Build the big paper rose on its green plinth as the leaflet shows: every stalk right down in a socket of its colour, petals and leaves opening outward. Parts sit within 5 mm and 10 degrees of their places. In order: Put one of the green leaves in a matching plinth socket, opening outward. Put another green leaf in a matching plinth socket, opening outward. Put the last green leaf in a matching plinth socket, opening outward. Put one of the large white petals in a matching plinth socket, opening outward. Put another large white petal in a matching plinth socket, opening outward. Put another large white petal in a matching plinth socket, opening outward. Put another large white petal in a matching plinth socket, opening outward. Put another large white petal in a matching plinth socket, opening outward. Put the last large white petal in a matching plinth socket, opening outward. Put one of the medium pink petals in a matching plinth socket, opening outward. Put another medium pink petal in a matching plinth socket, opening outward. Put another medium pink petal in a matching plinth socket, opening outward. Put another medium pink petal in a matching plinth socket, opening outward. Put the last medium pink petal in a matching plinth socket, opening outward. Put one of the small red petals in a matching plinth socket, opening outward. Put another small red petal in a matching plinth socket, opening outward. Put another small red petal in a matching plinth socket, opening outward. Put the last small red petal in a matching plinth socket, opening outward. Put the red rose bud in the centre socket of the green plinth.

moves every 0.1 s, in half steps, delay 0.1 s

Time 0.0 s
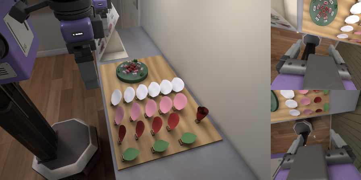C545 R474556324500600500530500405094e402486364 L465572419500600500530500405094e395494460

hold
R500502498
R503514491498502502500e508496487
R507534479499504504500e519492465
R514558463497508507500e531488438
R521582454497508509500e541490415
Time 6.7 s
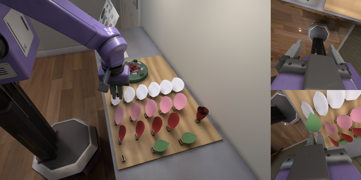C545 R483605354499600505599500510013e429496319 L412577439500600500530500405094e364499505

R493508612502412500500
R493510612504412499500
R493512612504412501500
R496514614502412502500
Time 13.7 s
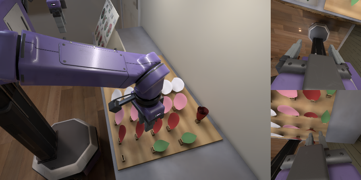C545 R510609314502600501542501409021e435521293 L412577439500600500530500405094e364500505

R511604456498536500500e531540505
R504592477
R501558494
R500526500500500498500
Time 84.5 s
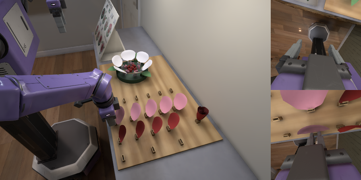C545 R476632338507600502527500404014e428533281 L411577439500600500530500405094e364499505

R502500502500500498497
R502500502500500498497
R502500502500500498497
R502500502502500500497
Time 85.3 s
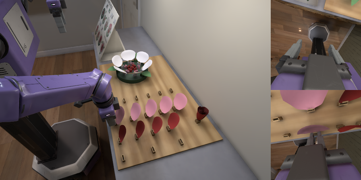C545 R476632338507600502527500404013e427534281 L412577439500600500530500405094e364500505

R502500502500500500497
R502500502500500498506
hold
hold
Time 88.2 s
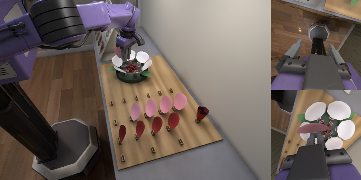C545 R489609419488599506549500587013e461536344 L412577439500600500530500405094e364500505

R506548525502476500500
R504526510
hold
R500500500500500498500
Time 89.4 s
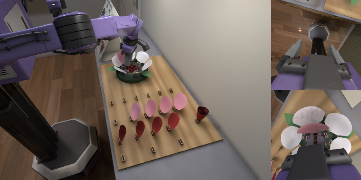C545 R490623425486599506535500594013e462543350 L412577439500600500530500405094e364500505

R500516500493500479500
R500506500496500486500
hold
hold
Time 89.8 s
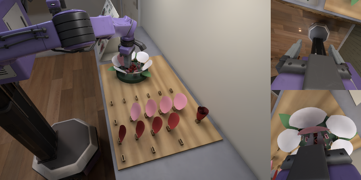C545 R490625425497600502535499594013e461542350 L411577439500600500530500405094e364499505

hold
R500502500
R500502500498500500510
R500500500498500500508
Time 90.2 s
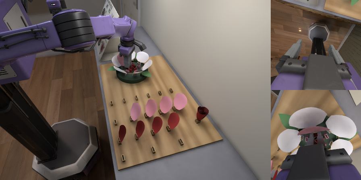C545 R490625425497600502535499594016e461542350 L411577439500600500530500405094e364500505

R500498498
R504488497
R507472493500504500500
R506446471500524500500
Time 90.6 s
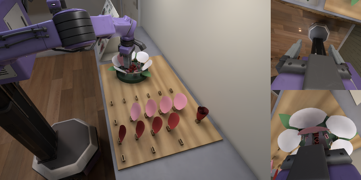C545 R490624425497600501535500594021e461541350 L412577439500600500530500405094e364500505

R503426445500548500500
R499430419502570502500e487436417
R499446403502584502500e481440408
R498468397503590504500e479454406
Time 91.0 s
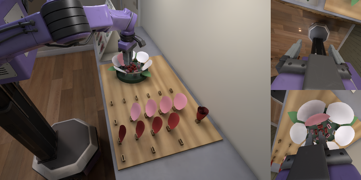C545 R491613415498600503560499580021e459530338 L412577439500600500530500405094e364500505

R500478395501592504500e474456411
R498488397501592504500e471464416
R498494395500592502500e465466418
R498498395500592502500e464472423
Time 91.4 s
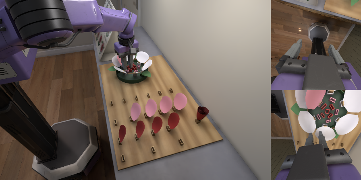C545 R491609397499600505593499537021e454523323 L412577439500600500530500405094e364500505

R499502393500594502500e460476425
R500506395500594502500e459480430
R500510395500594502500e457484434
R500514395500592502500e458488436
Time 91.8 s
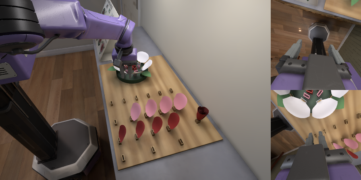C545 R491609379502600506598499482021e447520310 L412577439500600500530500405094e364500505

R500518395500592500500e456490440
R500526395500592500500
R499532393500592500500
R499542393500592500500e465500459
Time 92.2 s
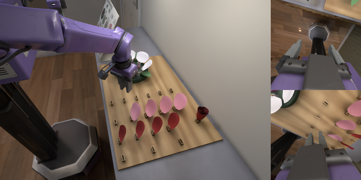C545 R491613361505600505575500434021e440518300 L412577439500600500530500405094e364500505

R500552397500588500500e472504466
R499564417500572500500e489510480
R501566441500550500500e503512493
R499548470498528500500e510510502
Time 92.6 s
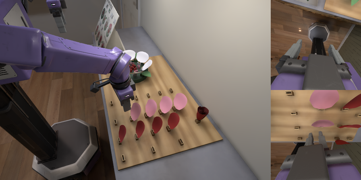C545 R491622344507600503534501406021e437520295 L412577439500600500530500405094e364500505

R500524488e507504503
Re502500502
hold
hold
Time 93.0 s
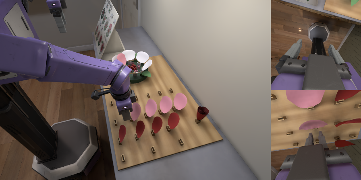C545 R491627342507600502526500403021e437521296 L412577439500600500530500405094e364500505

R504518501
R506534501502498500497
R510534502
R510520502
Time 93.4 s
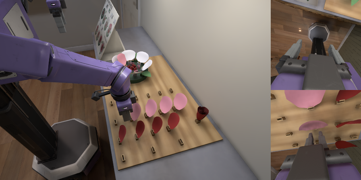C545 R491630342507600502527500404018e440522297 L412577439500600500530500405094e364500505

R507506503500500498500
hold
hold
R502500500500500500496
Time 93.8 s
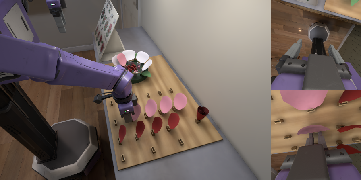C545 R492632342508600502527500404018e441523298 L411577439500600500530500405094e364500505

hold
R502500500500500500496
hold
hold
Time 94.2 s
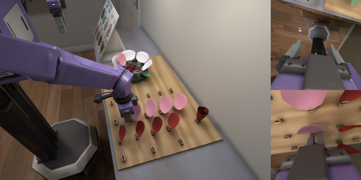C545 R492632342508600502527500404013e441523298 L412577439500600500530500405094e364500505

hold
R502488500501500496497
R500476500503500491497
R500458500503500491497
R499446506501498496500e473482484
R500440536500484500500e488482502
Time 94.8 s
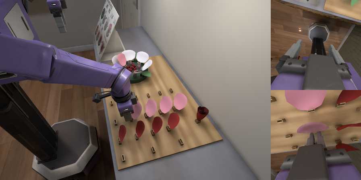C545 R492627342512599503527500404013e437520296 L412577439500600500530500405094e364500505

R503438572500470500497e505482519
R506440604500456500497e523480543
R506446618500452500497e533484554
R505452623500450500497e538488563
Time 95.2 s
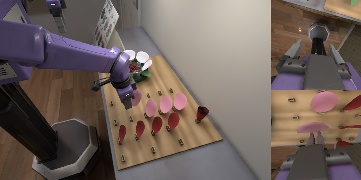C545 R493617355511599505544500410013e439517301 L412577439500600500530500405094e364500505

R505456623500448500497e538492563
R505460625502448500497e539496567
R506462627502446500497e537502571
R506468629502448500497e538506575
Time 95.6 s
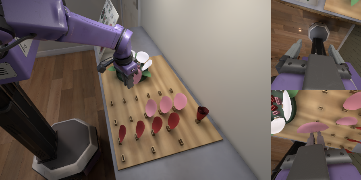C545 R494609376509599508569500428013e446515313 L412577439500600500530500405094e364499505

R506472629502446500497
R506476629502446500497
R506484629504446499506
R506492631504446499500
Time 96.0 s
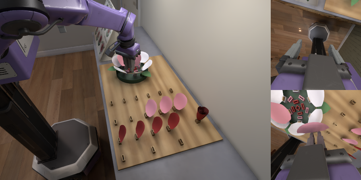C545 R495604398505599511588500453013e452518328 L412577439500600500530500405094e364499505

R506506629504446499500e531544594
R505528623502448498500e529556597
R505550611502454498500e526568591
R504566580502468498500
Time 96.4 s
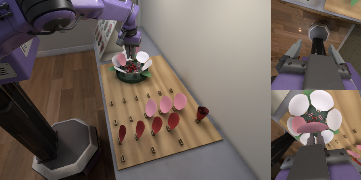C545 R495606420501599513599501484013e457526345 L412577439500600500530500405094e364500505

R505568548502480498500
R505550517
hold
R502506498
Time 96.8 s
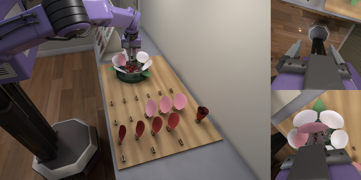C545 R496616429500599513600500496013e459533351 L412577439500600500530500405094e364500505

hold
hold
R500516500504500501500
R500530500506502501500
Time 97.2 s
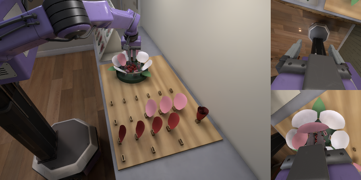C545 R496617429501599513600500496013e459533351 L412577439500600500530500405094e364500505

R500540500
R502536500500500500500
R500530500488500500500
R500524500474500502500
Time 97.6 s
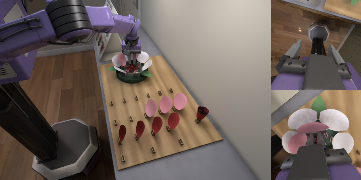C545 R496623429500599516600501495013e460536352 L412577439500600500530500405094e364500505

R500514500476500502500
hold
R500506500
hold
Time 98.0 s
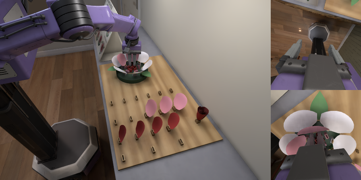C545 R496624429499600504600501495013e459538359 L411577440500600500530500405094e364500505

hold
R500504500
R500500500498500500510
R500500500500500500508
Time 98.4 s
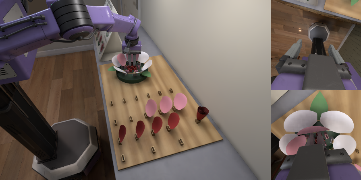C545 R496625429499600504600501495013e459537359 L411577439500600500530500405094e364500505

hold
hold
R500498500
R499488496
